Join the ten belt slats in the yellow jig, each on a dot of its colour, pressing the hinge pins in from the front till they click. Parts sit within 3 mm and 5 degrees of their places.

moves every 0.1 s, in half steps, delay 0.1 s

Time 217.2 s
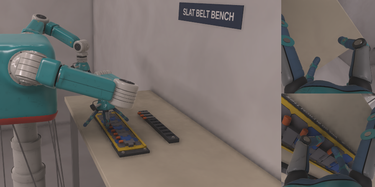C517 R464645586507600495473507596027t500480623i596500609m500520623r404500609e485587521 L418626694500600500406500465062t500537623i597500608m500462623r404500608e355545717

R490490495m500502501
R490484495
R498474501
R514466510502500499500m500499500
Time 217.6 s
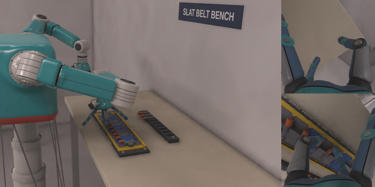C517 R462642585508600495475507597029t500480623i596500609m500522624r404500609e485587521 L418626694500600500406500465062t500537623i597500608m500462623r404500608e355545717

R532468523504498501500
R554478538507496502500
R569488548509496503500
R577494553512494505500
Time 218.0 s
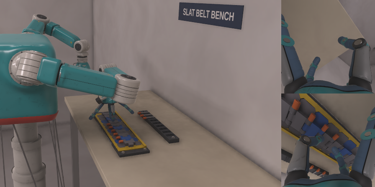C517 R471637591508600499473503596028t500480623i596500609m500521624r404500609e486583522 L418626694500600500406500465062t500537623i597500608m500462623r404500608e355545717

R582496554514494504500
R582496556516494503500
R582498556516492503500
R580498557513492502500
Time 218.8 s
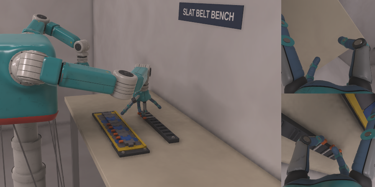C517 R504639613500599517465484592028t500480623i596500609m500521624r404500609e483582534 L418626694500600500406500465062t500537623i597500608m500462623r404500608e355545717

R508514506
R502508499
hold
hold
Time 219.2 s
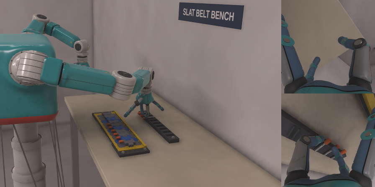C517 R506642615501598518465483592028t500480623i596500609m500521624r404500609e482584537 L418626694500600500406500465062t500537623i597500608m500462623r404500608e355545717

hold
R497508503t500505500m500494499
R497520505
R497520503t500505500m500494500
R498510501t500505500m500495500
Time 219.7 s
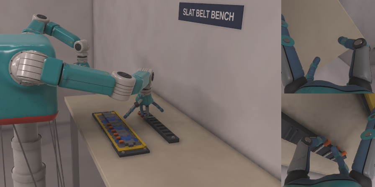C517 R506645615501598518465483592021t500483623i596500609m500517623r404500609e481585538 L418626694500600500406500465062t500537623i597500608m500462623r404500608e355545717

R498502501t500505500m500495500
Rt500505500m500495500
R498498501t500505500m500495500
Rt500501499m500498499
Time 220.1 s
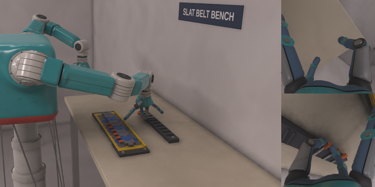C517 R506646616501598518465483592010t500489623i596500609m500512624r404500609e481586539 L418626694500600500406500465062t500537623i597500608m500462623r404500608e355545717

Rt500504497i499500501m500493495r501500501
Rt500507495i497500503m500488492r504500503
Rt500509495i494500505m500487493r505500504
Ri494500505r505500504
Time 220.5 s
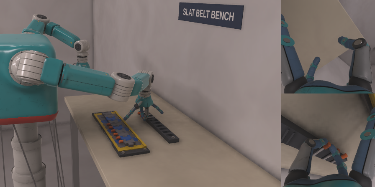C517 R506646616501598518465483592008t500489623i595500609m500510622r405500610e481586539 L418626694500600500406500465062t500537623i597500608m500462623r404500608e355545717

Ri494500504m500489494r505500504
Ri495500504r505500504
R500494500i494500504r506500504
R499488498i494500504r506500504
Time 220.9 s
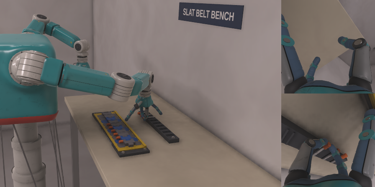C517 R506646616501598518465483592007t500489623i589500615m500510622r411500615e481586539 L418626694500600500406500465062t500537623i597500608m500462623r404500608e355545717

R497478499r506500503
R495470497i496500503r506500503
R479462492i496500502r506500503e514480483
R460458485497500499500i498500501r505500503
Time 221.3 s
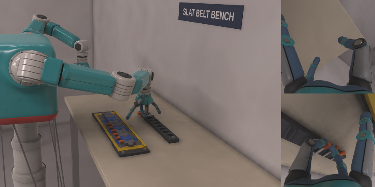C517 R506643616501598518465483592007t500489623i583500619m500510622r419500619e481584538 L418626694500600500406500465062t500537623i597500608m500462623r404500608e355545717

R432468475496500499500i500500499r504500502
R410482467493500498500i499500500
R398492461491500499500i497500501r502500501
R396494461491500497500i495500502
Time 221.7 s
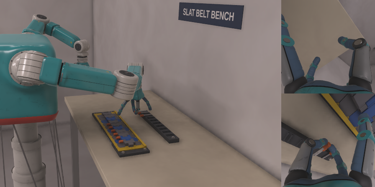C517 R493637611502599515465486593007t500489623i581500619m500510622r424500621e484582531 L418626694500600500406500465062t500537623i597500608m500462623r404500608e355545717

R394498462491500497500
R394498462491500497500
R394498462491500499500
R397502465491500499500
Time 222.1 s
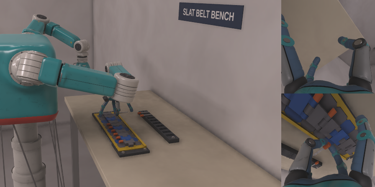C517 R470636603505600509465494593007t500489623i576500621m500510622r425500622e485584528 L418626694500600500406500465062t500537623i597500608m500462623r404500608e355545717

R411512469493500498500e491510519
R427522474493498498500
R455524483
R479522492498500501500
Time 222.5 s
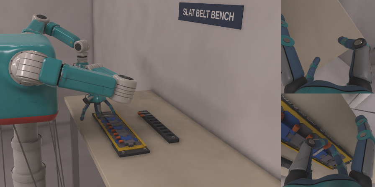C517 R451639596507600503464499593007t500489623i576500621m500510622r425500622e483586532 L418626694500600500406500465062t500537623i597500608m500462623r404500608e355545717

R493514498
hold
hold
hold
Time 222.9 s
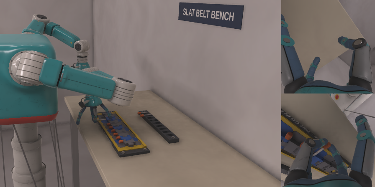C517 R449643595506600503464500593007t500489623i576500621m500510622r425500622e482588532 L418626694500600500406500465062t500537623i597500608m500462623r404500608e355545717

hold
hold
R502496499
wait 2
Rt500509495m500490495
hold
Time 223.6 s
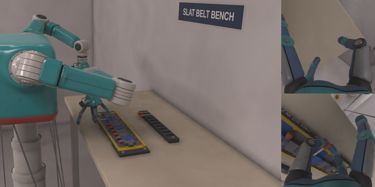C517 R449643595506600503464500593007t500489623i576500621m500510622r425500622e482588532 L418626694500600500406500465062t500537623i597500608m500462623r404500608e355545717

Ri505500498r495500497
Ri506500497r494500497
Ri506500497r494500497
Ri506500497r494500497
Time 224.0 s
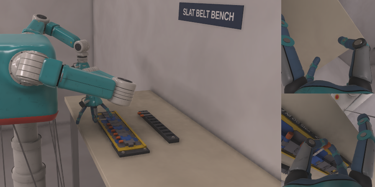C517 R449642595506600503464500593007t500490622i580500619m500510623r420500620e482588532 L418626694500600500406500465062t500537623i597500608m500462623r404500608e355545717

Ri506500497r494500497
Ri506500496r494500497
Ri504500497r495500496
Ri504500497r498500498
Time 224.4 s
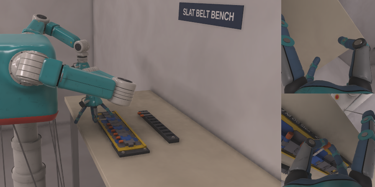C517 R449642595506600503464500593007t500490622i587500616m500510623r413500616e482588532 L418626694500600500406500465062t500537623i597500608m500462623r404500608e355545717

hold
hold
R498508501
R498516501
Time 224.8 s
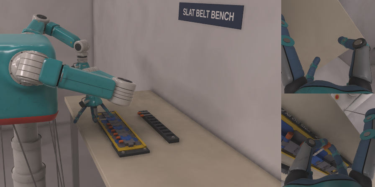C517 R449643595506600503464500593007t500490622i590500613m500510623r415500618e482588532 L418626694500600500406500465062t500537623i597500608m500462623r404500608e355545717

R501516502
R503508501
R503502501
R503500501i504500497r498500499
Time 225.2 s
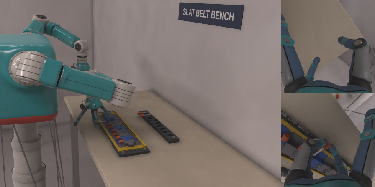C517 R449646596507600503464500593007t500490622i590500613m500510623r415500618e482590532 L418626694500600500406500465062t500537623i597500608m500462623r404500608e355545717

R503500501
hold
Ri502500498r498500499
Ri502500498r498500498
hold
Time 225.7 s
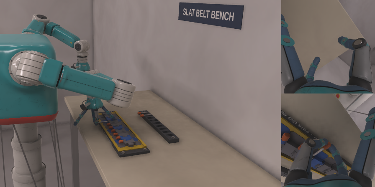C517 R450646596507600503464500593007t500490622i594500610m500510623r413500616e482590532 L418626694500600500406500465062t500537623i597500608m500462623r404500608e355545717

R502498499
R506498500
R509498501
R509498503
R512498505
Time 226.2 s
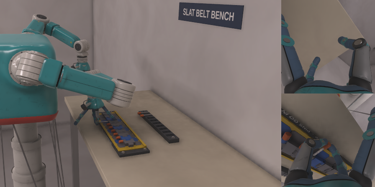C517 R451646596507600503464500593007t500490622i595500609m500510623r415500617e482590532 L418626694500600500406500465062t500537623i597500608m500462623r404500608e355545717

R512498505i502500498r498500498
R507498502
Ri503500497
Rr498500499
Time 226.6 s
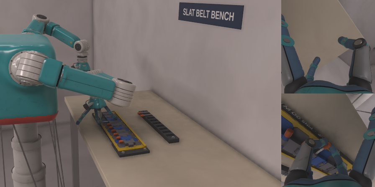C517 R453646597507600503464500593007t500490622i597500608m500510623r416500618e482589531 L418626694500600500406500465062t500537623i597500608m500462623r404500608e355545717

Ri501500499
Rt500507496m500492496
Rt500502499m500497499r501500500
Rt500499500m500501500
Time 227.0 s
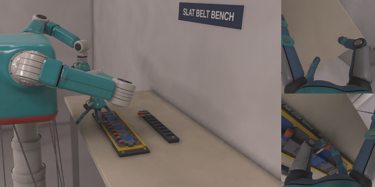C517 R453646597507600503464500593007t500490622i598500606m500510623r414500617e482589531 L418626694500600500406500465062t500537623i597500608m500462623r404500608e355545717

Rt500498500m500502500
Rt500497500m500503500
Rt500496500m500504500
Rt500493500i499500501m500507500r492500494
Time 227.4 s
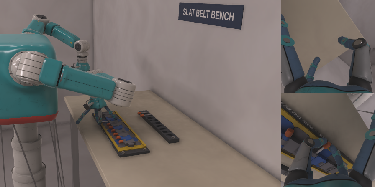C517 R453646597507600503464500593013t500487623i598500606m500513623r416500618e482589531 L418626694500600500406500465062t500537623i597500608m500462623r404500608e355545717

Rt500494500i498500502m500507500r492500495
Rr488500491
Rt500498500r493500494
Rr494500495
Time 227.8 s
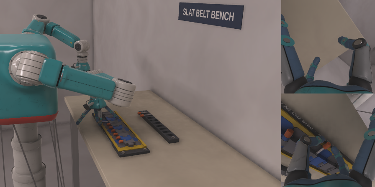C517 R453646597507600502464500593026t500480623i597500608m500520623r408500612e482589531 L418626694500600500406500465062t500537623i597500608m500462623r404500608e355545717

R487496493
R479496488
R483496480495506497500
R493494477492512496500
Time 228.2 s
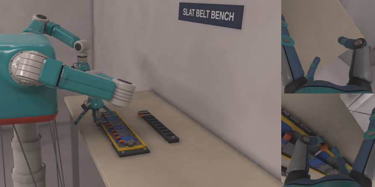C517 R451646594507600501466501594028t500480623i596500608m500521623r404500609e482590531 L418626694500600500406500465062t500537623i597500608m500462623r404500608e355545717

R500492479493516498500
R505492484491514499500
R510496493494508500500
R518496503
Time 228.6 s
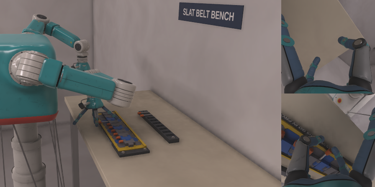C517 R451645591508600495474507596028t500480623i596500608m500521623r404500609e482589531 L418626694500600500406500465062t500537623i597500608m500462623r404500608e355545717

R523498507
R526498511
R529498512
R533496513
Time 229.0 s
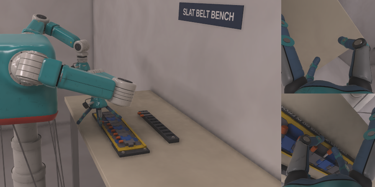C517 R456645593507600495474507596027t500480623i596500608m500520623r404500609e483588530 L418626694500600500406500465062t500537623i597500608m500462623r404500608e355545717

R538496513
R540498513m500501501
R528498508
R518496505501504496500
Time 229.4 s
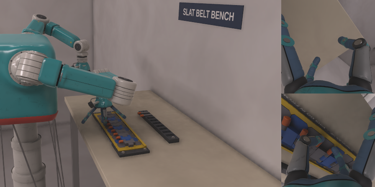C517 R460645595506600495473507596027t500480623i596500608m500520623r404500609e483587530 L418626694500600500406500465062t500537623i597500608m500462623r404500608e355545717

Rm500502501
hold
R515498502
R503496497
R492494494m500502501
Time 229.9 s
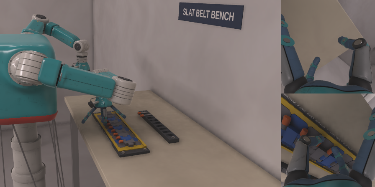C517 R460645595507600495473507596027t500480623i596500608m500520623r404500609e483587531 L418626694500600500406500465062t500537623i597500608m500462623r404500608e355545717

R490486495
R495476497
R508468506502500499500m500500499
R524468516503498501500m500499499
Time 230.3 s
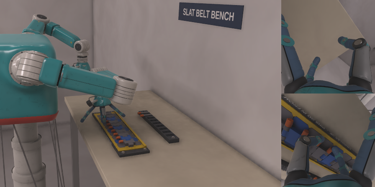C517 R459642594509600495475507597029t500480623i596500608m500522624r404500609e483586531 L418626694500600500406500465062t500537623i597500608m500462623r404500608e355545717

R546474532507498502500
R564484545509496501500
R577492552511494503500
R580496555514494504500
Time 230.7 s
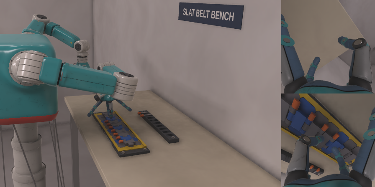C517 R468637600507600499473503596028t500480623i596500608m500521623r404500609e484583531 L418626694500600500406500465062t500537623i597500608m500462623r404500608e355545717

R582498554514494504500
R582496554514492504500
R582498556516492503500
R580500555513494502500
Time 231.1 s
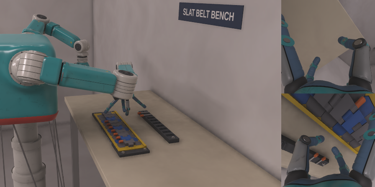C517 R486637612503600509469493595028t500480623i596500608m500521623r404500609e483582535 L418626694500600500406500465062t500537623i597500608m500462623r404500608e355545717

R569508546511496501500
R553516536509498501500
R531520520504498501500
R513518508
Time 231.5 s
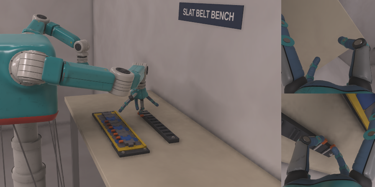C517 R501639622501599517466484593028t500480623i596500608m500521623r404500609e479582544 L418626694500600500406500465062t500537623i597500608m500462623r404500608e355545717

R503510503502500499500
hold
hold
hold
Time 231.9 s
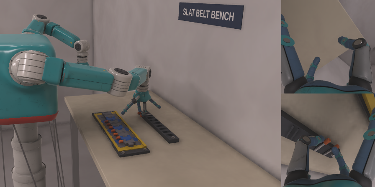C517 R503642624500598518465483592028t500480623i596500608m500521623r404500609e478583546 L418626694500600500406500465062t500537623i597500608m500462623r404500608e355545717

hold
hold
R497496499
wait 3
R498510501t500504500m500495500
R499520503
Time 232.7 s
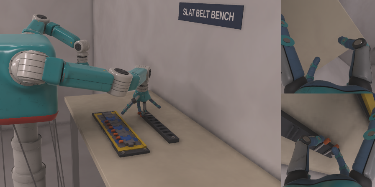C517 R503642623501598518465483592028t500480623i596500608m500521623r404500609e478583546 L418626694500600500406500465062t500537623i597500608m500462623r404500608e355545717

R499520503t500504500m500495500
R499510503t500504500m500495500
R498504501t500504500m500495500
Rt500504500m500495500
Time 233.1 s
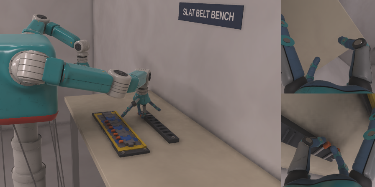C517 R503646624500598518465483592018t500485623i596500608m500516623r404500609e477585547 L418626694500600500406500465062t500537623i597500608m500462623r404500608e355545717

R499498498t500504500m500495500
Rt500504501m500495500
Rt500499500m500498499
Rt500503498i499500501m500494496
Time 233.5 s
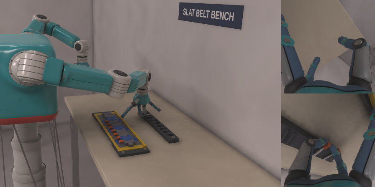C517 R503646624501598518465483592010t500489624i596500608m500512624r404500609e477585547 L418626694500600500406500465062t500537623i597500608m500462623r404500608e355545717

Rt500507495i497500503m500489493r503500502
Rt500510495i495500504m500488493r506500505
Rt500509495i495500504
Ri495500504r505500504
